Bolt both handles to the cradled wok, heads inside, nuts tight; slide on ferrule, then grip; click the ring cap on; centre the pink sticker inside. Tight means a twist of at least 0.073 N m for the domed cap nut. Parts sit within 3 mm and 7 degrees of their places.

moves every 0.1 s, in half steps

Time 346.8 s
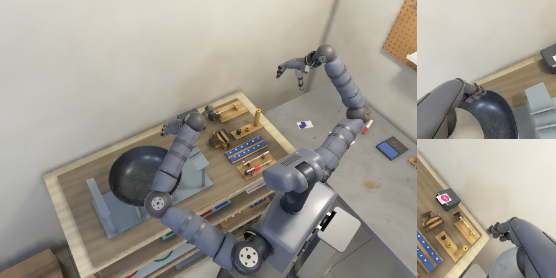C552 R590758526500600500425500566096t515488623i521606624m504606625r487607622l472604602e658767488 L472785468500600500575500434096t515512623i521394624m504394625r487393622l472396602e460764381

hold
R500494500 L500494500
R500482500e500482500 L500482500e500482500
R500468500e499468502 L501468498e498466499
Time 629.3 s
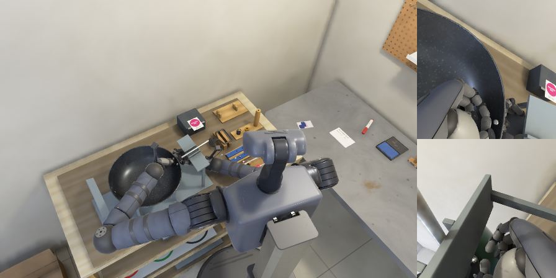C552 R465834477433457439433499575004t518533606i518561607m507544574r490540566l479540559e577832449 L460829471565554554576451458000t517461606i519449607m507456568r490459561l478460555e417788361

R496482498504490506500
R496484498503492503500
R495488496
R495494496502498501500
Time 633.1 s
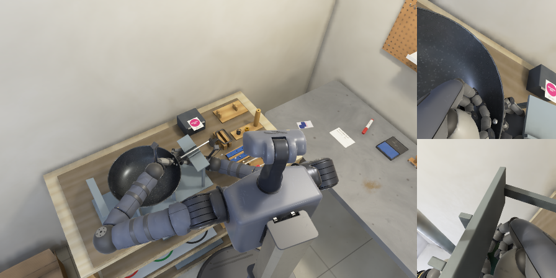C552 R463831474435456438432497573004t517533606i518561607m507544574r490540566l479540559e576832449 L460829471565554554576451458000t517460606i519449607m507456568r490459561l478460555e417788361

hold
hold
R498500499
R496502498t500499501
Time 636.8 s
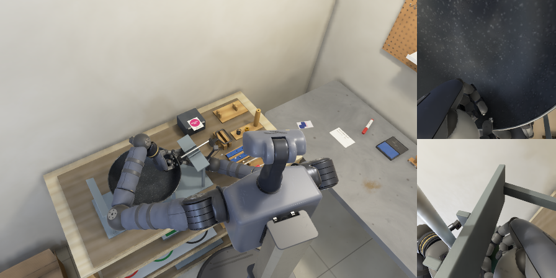C552 R463831474435456438432497573000t517536606i519554608m506544567r490541560l478540555e576832449 L463829472569551552509423563005t517467606i518438608m506456574r490460566l479461559e421800386

L505502502t500499500
L505502502
L504502502
L501502503
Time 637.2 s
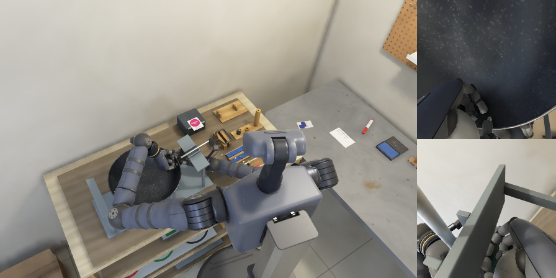C552 R463831474435456438432497573000t517536606i519554608m506544567r490541560l478540555e576832449 L464830473569551552508424564004t517467606i518438608m506456574r490460566l479461559e422801387

hold
hold
hold
Lt500496500i500505500
L503500499
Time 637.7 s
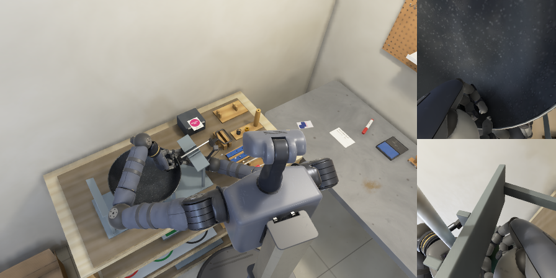C552 R463831474435456438432497573000t517536606i519554608m506544567r490541560l478540555e576832449 L464830473569551552508424564003t517466606i518439608m506457574r490460566l479461559e422801388

hold
Lt500503500i501505499
Li501505500
hold
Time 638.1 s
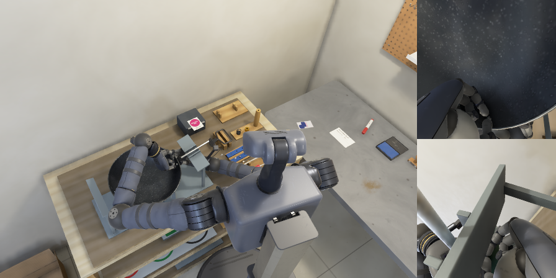C552 R463831474435456438432497573000t517536606i519554608m506544567r490541560l478540555e576832449 L464830473569551552509424564000t517466606i519445608m506457574r490460566l479461559e422801388

Lt500499499i500500499
Lt500495499i500502498m500500499r500499498l500500499
Lt501495498m500500497r500500497l500500497
Lr500500497
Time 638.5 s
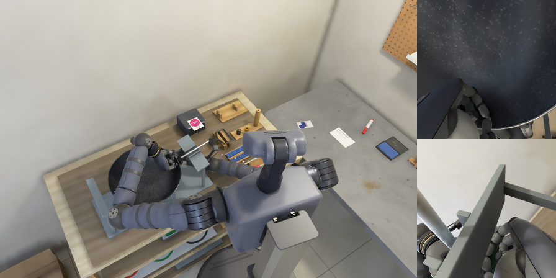C552 R463831474435456438432497573000t517536606i519554608m506544567r490541560l478540555e576832449 L464830473569551552508424564000t517464606i519447607m506457573r490460564l478461558e422801388

L500500500m500500497r500500497
Lt500498500i500502500m500500497l501499498
Lt500498500i500503499m500500497r500499498l501499498
Lt500499502i500501501m500500505r500500504l500500504
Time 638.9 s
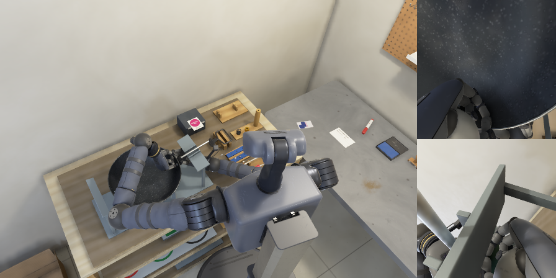C552 R463831474435456438432497573000t517536606i519554608m506544567r490541560l478540555e576832449 L464830473569551552508424564000t518462605i519449607m506456568r490459561l479460555e422801388

Lt500497502i500500501
hold
R500500500 L500500500t500496500
Lt500500499i500502499
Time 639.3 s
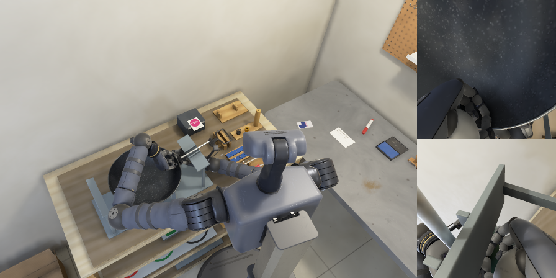C552 R463831474435456438432497573000t517536606i519554608m506544567r490541560l478540555e576832449 L464830473569551552508423564000t518460606i519448608m506457574r490460566l478461560e422801387

Lt501497498i501505497m500500498r500500499l501500498
Lt501495497i502507496m500500497r500500497
Lm500500497l501500497
Li500506496m500500497r500500497
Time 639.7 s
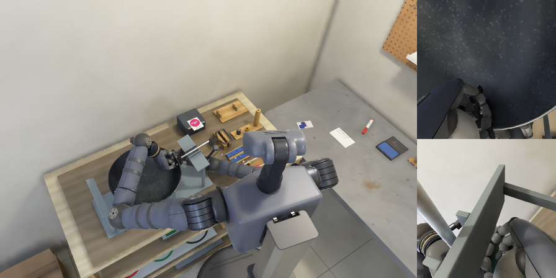C552 R463831474435456438432497573000t517536606i519554608m506544567r490541560l478540555e576832449 L464830473569551552508424564000t518460606i522450608m506457571r490460563l479460557e422801388

Li498505497m500500497r500500497l501500498
Lt500498499i498502499m500500497r500500497l500500498
Rt500502500 Lt500499499i500501499m500500497l500500498
Lm500499498r500499499l500499498
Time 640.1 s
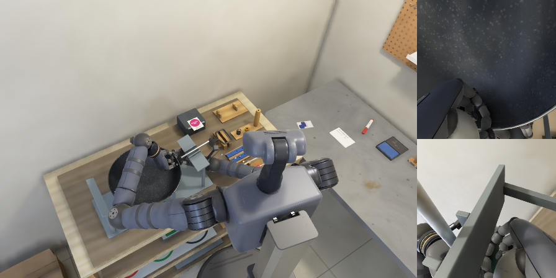C552 R463831474435456438432497573000t517536606i519554608m506544567r490541560l478540555e576832449 L464830473569551552508424564000t517460606i519449608m507456567r490460560l479460555e422801388

Ll500499499
Li501501499
Li501502499m500500501l500500501
Lt501496498i501504498
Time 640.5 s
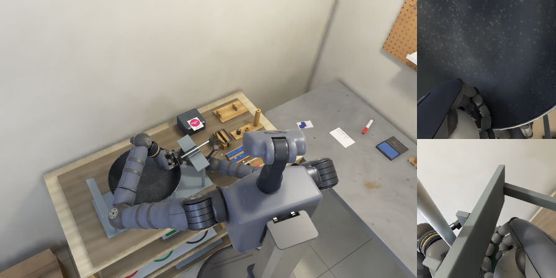C552 R463831474435456438432497573000t517536606i519554608m506544567r490541560l478540555e576832449 L464830473569551552508424564000t517460606i520449607m507456567r490459560l479460554e422801388

Lt501494497i501506496m500500499r499499499l500500499
Lm500500497r499499498l500499498
Li500506497r500499497
Lm500500497
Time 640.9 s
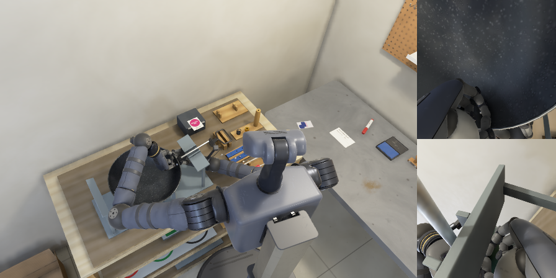C552 R463831474435456438432497573000t517536606i519554608m506544567r490541560l478540555e576832449 L464830473569551552508424564000t517460606i520449607m507456565r490458558l478459553e422801388

Lt501496498i500504497m499500500r500500499
L501498498t501501499i500497499m500501505r500502503l500500502
L499498497501500498500t501505500i499492500m500501505r500502507l501503504
Lt500507501i498491501m500501508r500501505l500501503
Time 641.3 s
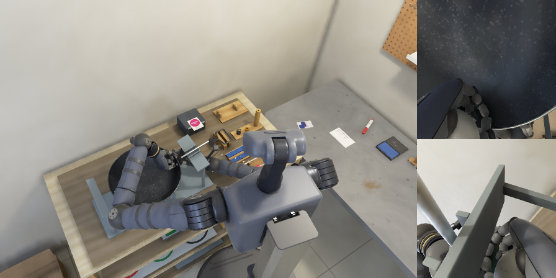C552 R463831474435456438432497573000t517536606i519554608m506544567r490541560l478540555e576832449 L463830472569550552508423564000t518463605i519444607m506457569r490460562l479460556e422800387

L498498499m500500503r500500503
R499498497 Lm500500502r500500502l500500502
Li500499500m500500502r500500502
L502500501m500500502r500500502
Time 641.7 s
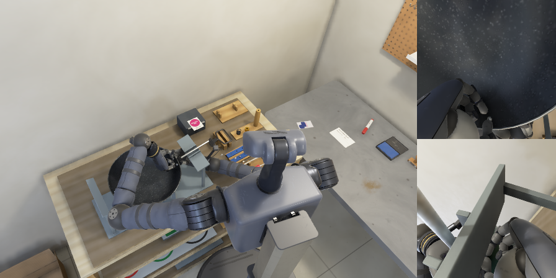C552 R463831474435456438432497573000t517536606i519554608m506544567r490541560l478540555e576832449 L463829473569550552508423564003t517467606i518440608m506457573r490460565l478461558e422800387

L504502502r500500502l500500502
R498498499 Lm500499501
Ll501500501
hold
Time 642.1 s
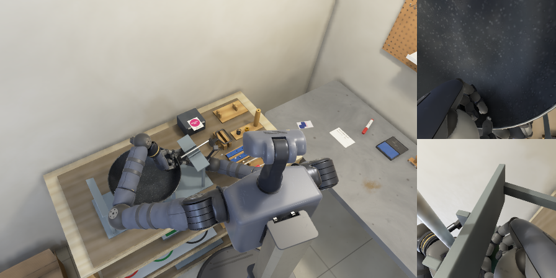C552 R462831474435456438432497573000t517536606i519554608m506544567r490541560l478540555e575832449 L464830473569550552508423564004t517467606i518439608m506456574r490460566l479461559e422801387

hold
hold
hold
R499496497
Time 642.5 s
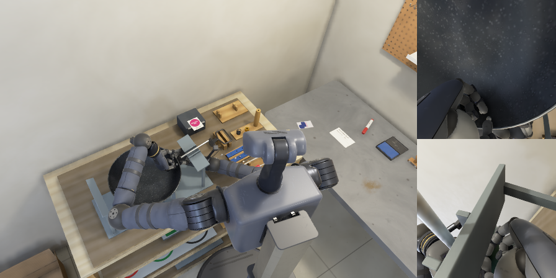C552 R462831474435456438432497573000t517536606i519554608m506544567r490541560l478540555e575832449 L464830473569550552508423564004t517467606i518439608m506456574r490460566l479461559e422801387

hold
hold
hold
R499498497 L502500501
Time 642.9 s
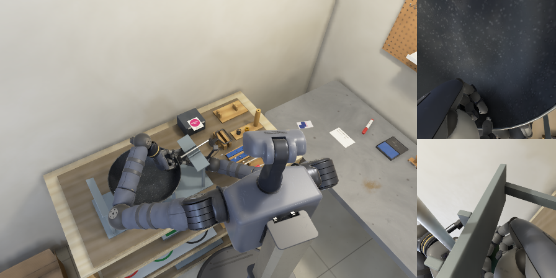C552 R462831474435456438432497573000t517536606i519554608m506544567r490541560l478540555e576832449 L464830473569550552508423564004t517467606i518439608m506456574r490460566l479461559e422801387

hold
hold
Rt501502499
hold
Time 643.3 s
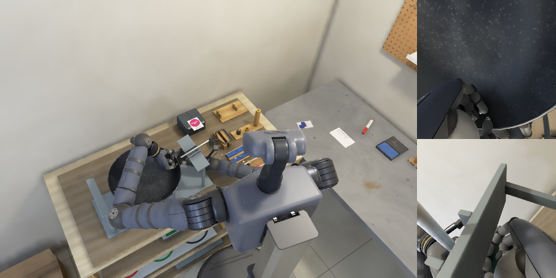C552 R462831473435456438432497573000t517536606i519554608m506544567r490541560l478540555e576832449 L464830473569550552508423564004t517467606i518439608m506456574r490460566l479461559e422801387

hold
hold
hold
hold
L503500499
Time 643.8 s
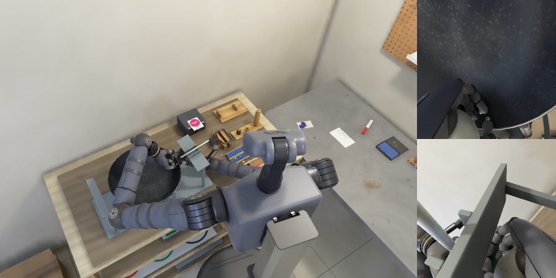C552 R462831473435456438432497573000t517536606i519554608m506544567r490541560l478540555e576832449 L464830473569550552508423564004t517467606i518439608m506456574r490460566l479461559e422801387

hold
hold
hold
Rt501503499i500497498m500500499l500500499 L500500500
Rt502504499i501496498m500500498r500501498l500501498 Lt500495500i500505500
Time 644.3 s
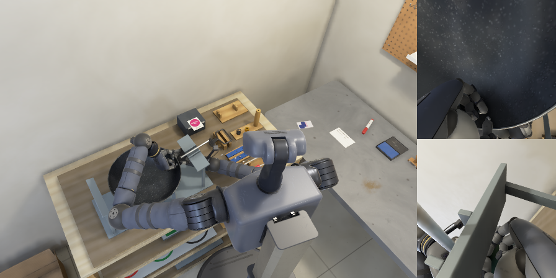C552 R462831473435456438432497573000t517536606i519554607m506544567r490541560l478540555e576832449 L464830473569550552508423564004t517467606i518439608m506456574r490460566l479461559e422801387

Ri501497498
Rt501502499i500498499 Li500505500
Rl501500500 Lt500503500i501505500
Rt501503499i500497499 Lt500503500i500503500
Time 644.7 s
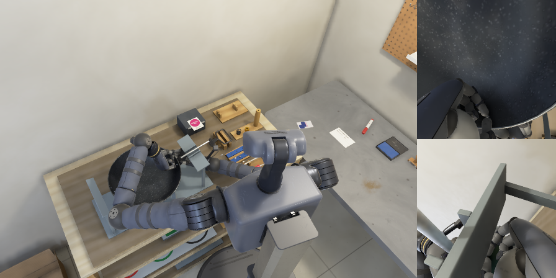C552 R462831473435456438432497573000t517536606i519554607m506544565r490542558l478541553e576832449 L464830473569550552508423564000t517464606i519445608m506456574r490460566l479461559e422801388

Lt500500499i500502498m500500499r500500499
Rt501504499 Lt501496498i501503497m500500497r500500497l500500498
Rl500500499
Lt501495498i501505497m500500497r500500497l500500497
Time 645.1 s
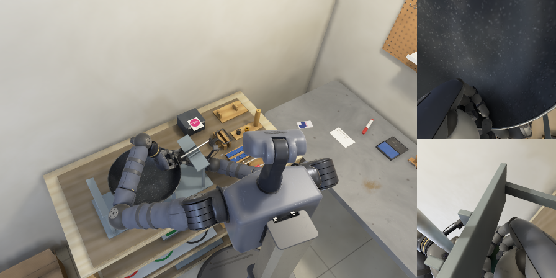C552 R462831473435456438432497573000t517536606i519554608m506544565r490542558l479541553e575832449 L464830473569550552508423564000t518465606i519446608m507456572r490460564l479460558e422801388

Rt501503499i500498499 Li501506497m500500497r500500497
Rt501502499m500500501r499500501l500500501 Lm500500497r500500497l501499498
Lt500495498m500500497r500500497l501499498
Rl500499502 Lt500494498m500500497r500500497l500499498
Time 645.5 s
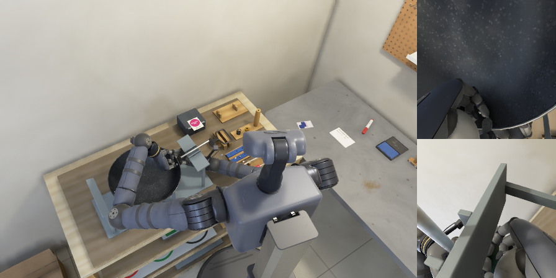C552 R462831473435456438432497573000t517536606i519554608m506544566r490542559l478541553e575832449 L464830473569550552508423564000t518465606i519446608m507456568r490460561l479460555e422801388

Rm500500501r500500501 L500500500516510514500
L500502500545528536500i501506496m500500497r500499498l500500498
L501502498565542551500
L499502497569548555500t501495498i501506496m500500497r500499498l500499498
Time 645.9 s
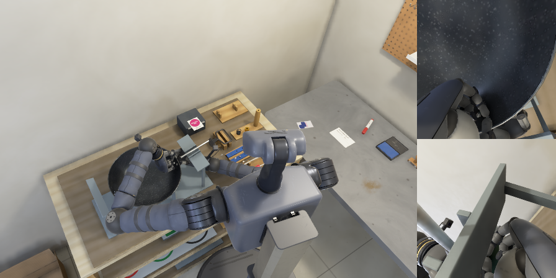C552 R462831473435456438432497573000t517536606i519554608m506544567r490542560l478540554e575832449 L464830473567551554536414536000t518464606i519446608m507456565r491460558l479459553e420799381

Rt502503499i501497498l501500499 L498502499569548555500t500497499i500504498m500499499r499498499l500499499
Rm500501499r500500499 L497502501569548555500m500500501r499498500l500500501
Ri501496498l501501499 L497502501571548556500
Rt502504499m500501498r500501498l500501499 L497500501571546556500i501504497m500500503r500500502
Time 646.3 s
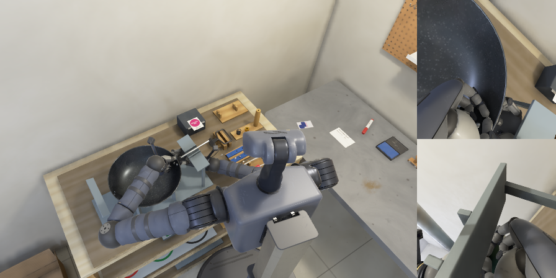C552 R462831473435456438432497573000t516536606i519554608m506544566r490542559l479540553e575832449 L463831474566550556571435473000t518465606i519446608m507456565r490458558l478459553e418794366

Rr500501498l500501498 L501500498555536543500
Rt502505498i500495498m500500498r500501498 L503500499526518520500
L500502500
Rt503506497
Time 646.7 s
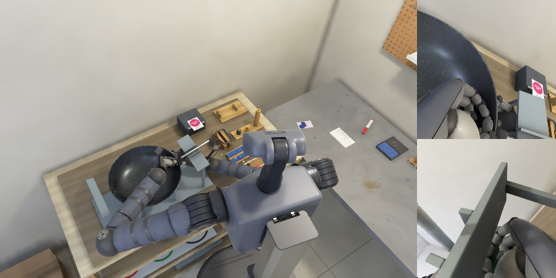C552 R462831473435456438432497573000t516536606i519552607m506545564r490543557l478541552e576832449 L463830474566549557575460447000t518464606i519446608m507456567r490458559l478459553e418791360

Ri501497498m500500499r500500499
hold
hold
L498500499474482480500t499498499i500502499
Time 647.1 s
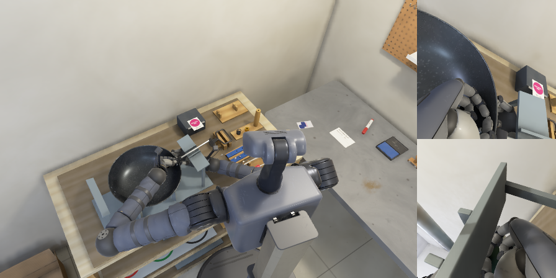C552 R462831473435456438432497573000t516536606i519553607m506545563r490543556l478541551e575832449 L463830474566549557575460448000t518464606i519446608m507456567r490458559l478459553e418792360

L499500497448464459500t500499500i500500501
L499500497435456449500t500502500i500498500e500516559
L501498498431454445500t500503500i499496500
L503496499429452444500t500504500i499496500
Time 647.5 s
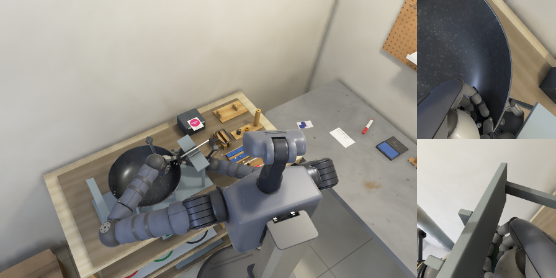C552 R462831473435456438432497573000t517536606i519553607m506545563r490543556l478541551e575832449 L463831473567550556562422496002t518467607i519445608m507456567r490458559l478459553e418795371

L503496499429452444500i500497500
L503496499429454444500
L503494499432456447500t500500499i500498500m500500501r500500501l500500501
L504496502453470463500t500497500i499498500m500501504r500500502l500501502
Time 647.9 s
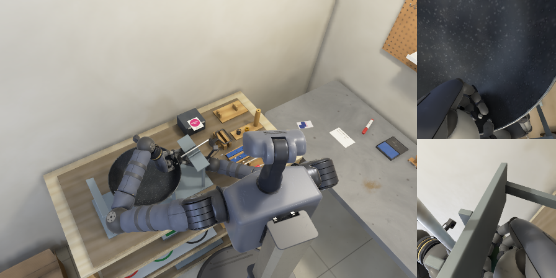C552 R462831473435456438432497573000t518537606i519553607m506545563r490543556l478541551e576832449 L464830473568550553518418555006t518469607i519441608m507456567r490458559l478459553e421800385

L505500504477486483500t500497500m500501505l501502503
Li500499500m500501505r500500502l501501503
Lm500500502r500500502l501501503
Lm500500502r500500502l500500502
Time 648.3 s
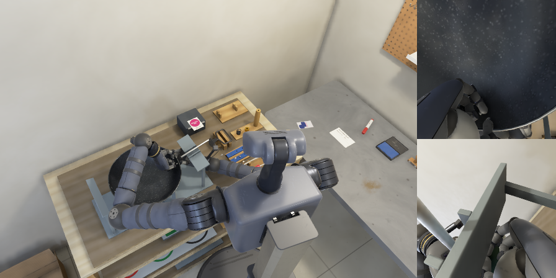C552 R462831473435456438432497573000t518537606i519553607m506545563r490543556l478541551e576832449 L464830473569551552508423564003t518467607i518439608m507457572r490458562l479461557e422801388

Lr500500502l500500502
hold
L499498497r500501501
L497498497502500501500t500500499r500501501
L495496496512508508500
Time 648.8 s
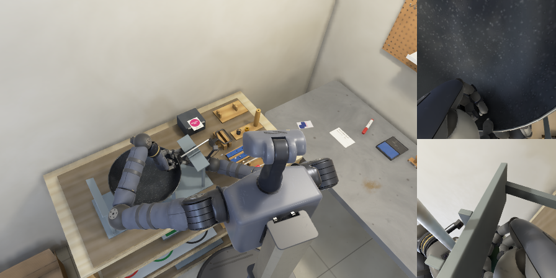C552 R462831473435456438432497573000t518537606i519553607m506545563r490543556l478541551e575832449 L464830473569550552510422562004t518467607i518439608m507457573r490459565l479461559e422801387

L493496492524518520500r500501501
L491498491540532533500
Rt501505498i500496499 L491498491554542546500t499498498
Rt500502500i500498500 L492498490562548552500
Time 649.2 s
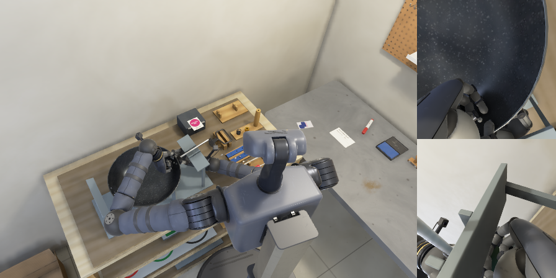C552 R462831473435456438432497573000t518539605i519551607m506545563r490543556l478541551e575832449 L462829472568552551544415528006t518469608i518439608m507457573r490460565l479461559e420798380

Rt500501500i500499500m500500502r500500501l500500501 L492498490564548553500
Rt500502499i500498499m500500503r500499502 L492498490564548553500t499497497
Rt500503499i500497499 L490496489559546549500t499496497
Rm500500501 L493496492537530530500t499496496
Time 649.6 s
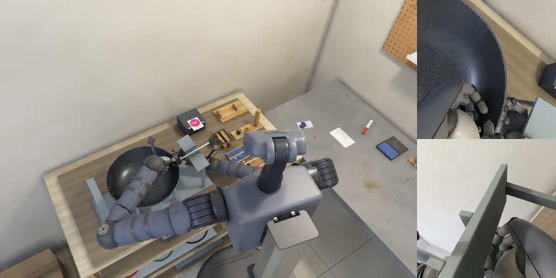C552 R462831473435456438432497573000t518539606i519551607m506544565r490542558l478541552e576832449 L461829470566554551572436474005t518469607i518439608m507457573r490460565l479461559e417792366

Rt501504498i501496498m500500499r500501499 Lt499495496
Rt501505498i501495498m500500498l501500499
Rr500501498 L500500500500500500500
hold
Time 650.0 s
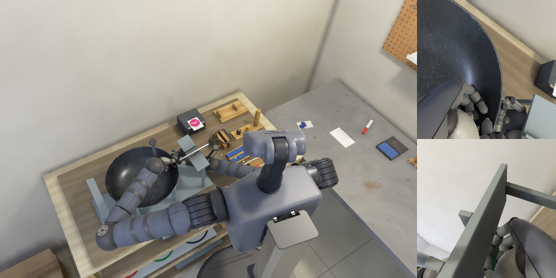C552 R462831473435456438432497573000t518539606i520550607m506544564r490543557l479541551e576832449 L462829470567554551573438471003t517466606i518439608m507457573r490460565l479461559e417791364

Ri501496497m500501499
Rt500505497
hold
Rt500504498i500498498m500500499r499501499l500501499
Rt500501499i499500500m500499501r499500500l500500501 Lt501499499
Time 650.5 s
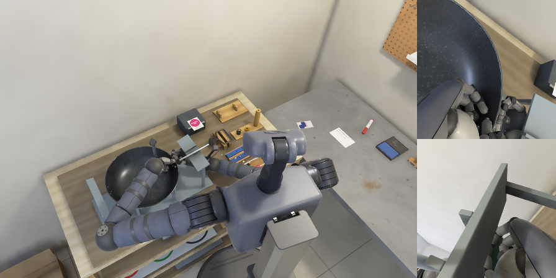C552 R462831473435456438432497573000t518540606i520550607m506545563r490543556l478542551e576832449 L462829470567554551573438471002t517466605i518440608m507457573r490460565l479461559e417791364

R502500501m500499503r500499502l500499502 Li499500500
Rm500499504r500499503l501499503
R502500501r500499503l501499502
R502500501m500500502
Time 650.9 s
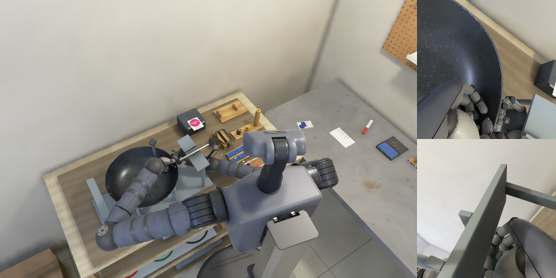C552 R462831474435456438432497573000t517539606i519551608m506544566r490542559l479541553e576832449 L462829470567554551573438471003t517466606i518439608m507457573r490460565l479461559e417791364

R502502501m500500502l500500501 Lt501499500
R502502501r500500501l500500501 Lt501500500
hold
hold
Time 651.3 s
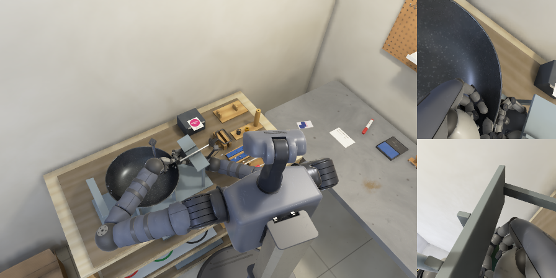C552 R463831474435456438432497573000t517539606i519551608m506544568r490542560l478540555e576832449 L461829470566554551573438471003t518466606i518439608m507457573r490460565l479461559e417790364

Lt499500500
Lt499501501
hold
Ll500500501
Lm499500501r500500501
hold
R502500501
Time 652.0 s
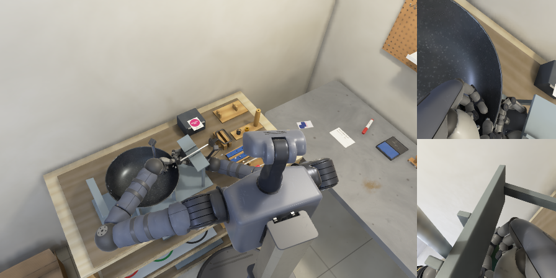C552 R463831474435456438432497573000t517539606i519551608m506544568r490542560l478540555e576832449 L461829470567554551573438471004t517467607i518439608m506457574r490460566l478461560e417790364

hold
hold
hold
R504502502 L501500498502504501500t500495500i501505500
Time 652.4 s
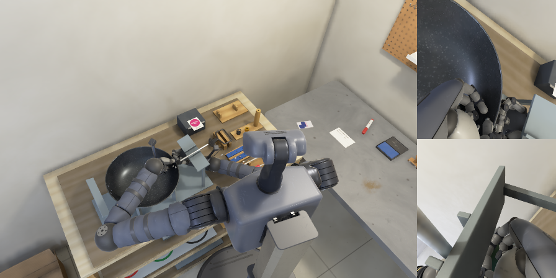C552 R463831474435456438432497573000t517539606i519551608m506544568r490542560l478540555e576832449 L461829470567554551573438470003t517467607i518439608m506457574r490460566l478461560e417790364

R506504505t500498500i500504500m500500502r500499501l501500501 L502502495504510502500
R513508510501500498500t500493501i499510500r500498503l501498503 L501502492503512503500i501505500
R523512513501500494500t500490501i498513500m500500502r500498504 L502504490503512503500i500505500
R532516512499502482500m500500502l500499503 L504504491505514502500i500505500
